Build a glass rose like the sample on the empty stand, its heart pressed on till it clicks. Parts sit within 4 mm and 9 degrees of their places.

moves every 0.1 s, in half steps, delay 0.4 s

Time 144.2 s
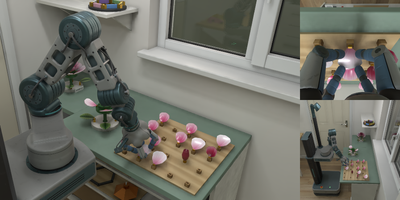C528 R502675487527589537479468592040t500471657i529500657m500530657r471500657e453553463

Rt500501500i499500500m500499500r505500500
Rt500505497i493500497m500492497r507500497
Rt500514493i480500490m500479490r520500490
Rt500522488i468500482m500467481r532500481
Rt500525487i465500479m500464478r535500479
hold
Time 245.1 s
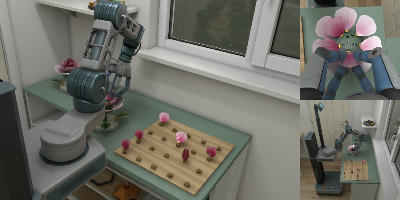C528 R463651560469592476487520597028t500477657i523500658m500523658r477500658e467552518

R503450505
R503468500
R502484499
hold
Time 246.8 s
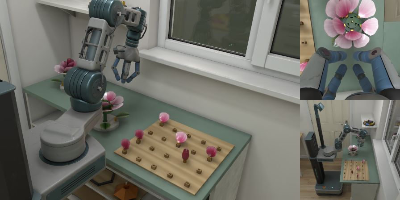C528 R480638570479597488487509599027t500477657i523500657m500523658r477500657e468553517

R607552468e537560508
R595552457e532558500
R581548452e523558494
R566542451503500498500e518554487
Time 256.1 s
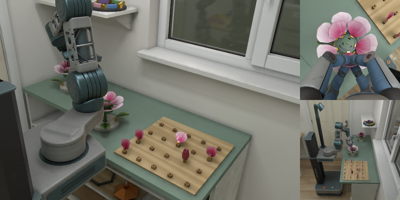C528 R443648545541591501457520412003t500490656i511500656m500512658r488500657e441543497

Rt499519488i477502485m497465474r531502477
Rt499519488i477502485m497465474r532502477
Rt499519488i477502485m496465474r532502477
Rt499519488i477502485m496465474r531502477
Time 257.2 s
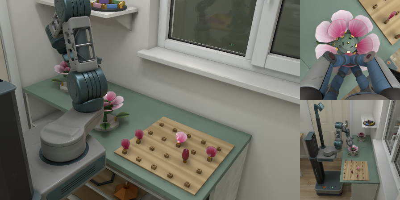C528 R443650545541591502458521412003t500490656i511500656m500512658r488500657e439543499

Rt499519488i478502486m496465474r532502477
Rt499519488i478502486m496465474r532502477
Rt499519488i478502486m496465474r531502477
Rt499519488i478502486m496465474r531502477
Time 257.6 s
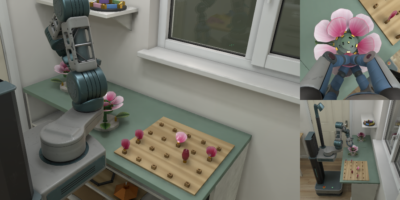C528 R443652545542591502458521412003t500490656i511500656m500512658r488500657e438544500

Rt499514492i483502490m497472482r525502484
Rt500505497i494501497m499490495r509501495
Rt500499500i501500500m500501500r499500500
Rt500497500i503500500m500503500r497500500
Rt500495500i505500500m500505500r496500500
Rt500489500i511500500m500509499r491500500
Rt500488501i512500501m500509499r490500500
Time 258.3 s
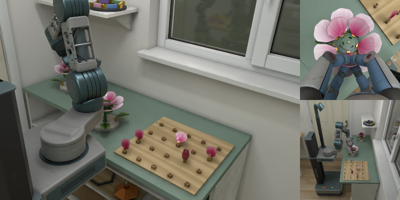C528 R443652545542591502458521412006t500489657i512500657m500514658r486500657e438544500

Rt500493501i507500501m500505499r495500500
R499500498t500499500i502500501m500501500r499500500
R495492496499500506500
R489482495497500512500t500501500i499500500m500499500r501500500
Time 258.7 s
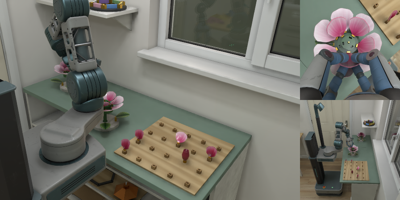C528 R443652545542591502458521412025t500478657i521500657m500522658r478500657e438544500

R484466494492500520500r501500500
R480452492491500526500
R484440494494500519500
R490436497
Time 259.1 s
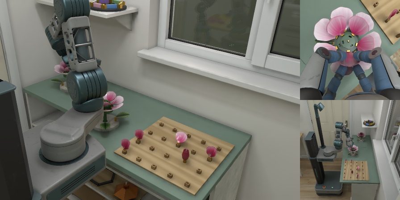C528 R441650545538592501457519412027t500477657i523500658m500523658r477500657e441543498

R494450499
R496468498
R499484498
R500494500
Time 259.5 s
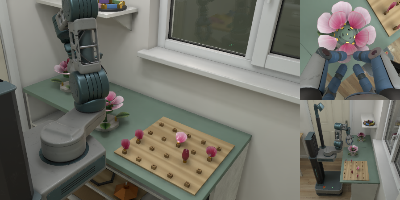C528 R438639544526596497455510411027t500477657i523500658m500523658r477500657e448541490

hold
hold
hold
R502500503500504500500
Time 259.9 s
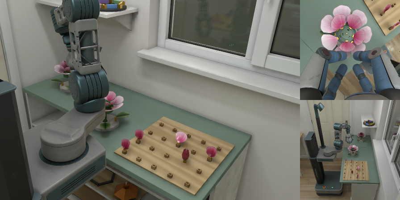C528 R437634543526596497455510411027t500477657i523500657m500523658r477500657e449541488

R507500507498508501500
R512500513498514501500
R518502519501520502500
R523502525501526502500
R530502528501532502500e489504523
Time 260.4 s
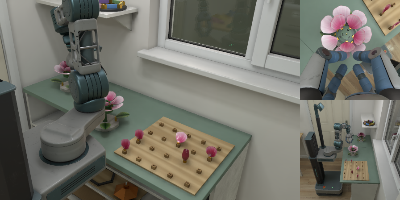C528 R438634544526596496453509412027t500477657i523500657m500523658r477500657e449541489

R536504533501538502500e487504527
R543504536503542500500e493506532
R556504536503546500500e501506536
R567506536503552500500e506508540
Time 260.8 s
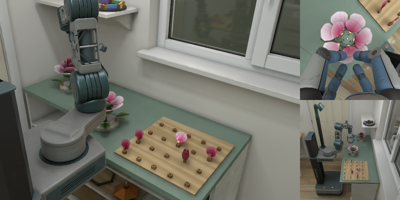C528 R443635549523597491437508423027t500477657i523500657m500523658r477500657e448542494

R574508535503556500500e511510543
R584510531503558500500e519512543
R595512526503560500500e525514541
R603514517503562500500e532516538
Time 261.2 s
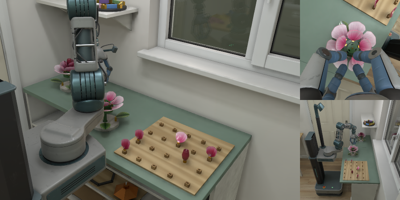C528 R454636556518597485414508449027t500477657i523500657m500523658r477500657e447543502

R609514508503564500500e540518535
R616516498503564500500e547520531
R622518484502566499500e553522523
R622520472502566499500e558522515
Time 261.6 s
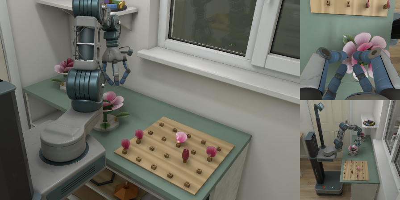C528 R474638562509597480401508492027t500477657i523500657m500523658r477500657e453546511

R620520458502564499500e559522507
R615520447502562499500e560524499
R611520438502560499500e559526490
R603520431502556499500e557526484
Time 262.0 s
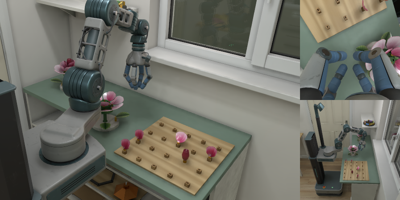C528 R499642559498598479408507540027t500477657i523500657m500523658r477500657e465551516

R591520425499554498500e554524479
R582520422499550498500e550522474
R572520422499546498500e543522471
R561518424500542500500e538520468
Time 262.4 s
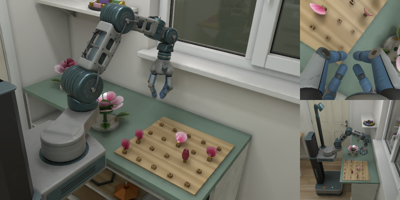C528 R522646546489598482435506575027t500477657i523500657m500523658r477500657e478557515

R549516428500536500500e529520469
R539514435499530498500e523516474
R530510446499526498500e518512477
R523508459500520500500e515510480
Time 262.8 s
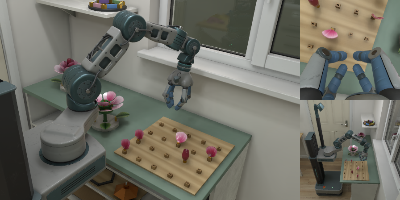C528 R537651529483598486465507593027t500477657i523500657m500523658r477500657e488562508

R515506470500514500500e510508486
R507504483
R501500494499502498500
hold
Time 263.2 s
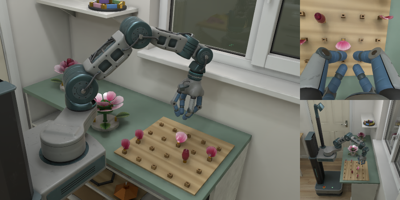C528 R544653518481598490484507598027t500477657i523500657m500523658r477500657e492565503

hold
R500510500
R500522500
R500540500
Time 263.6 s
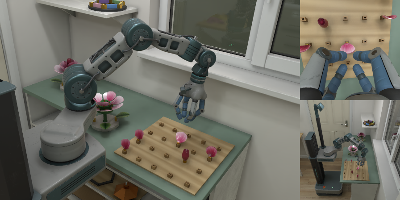C528 R545653515481598490487507599027t500477657i523500657m500523658r477500657e493565502

R500550500
R500542500
R500528500
R500514500
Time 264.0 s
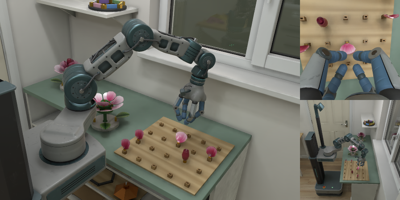C528 R545658515481598490487508599027t500477657i523500657m500523658r477500657e494567502

hold
hold
hold
R502506499493500505500
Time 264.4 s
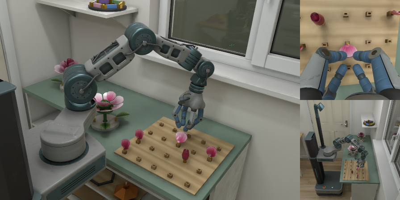C528 R545665515481598490487508599027t500477657i523500657m500523658r477500657e496569503

R502516499489502508500
R500524500488500511500
R497528495487500509500
R493528490492500506500
R492526489
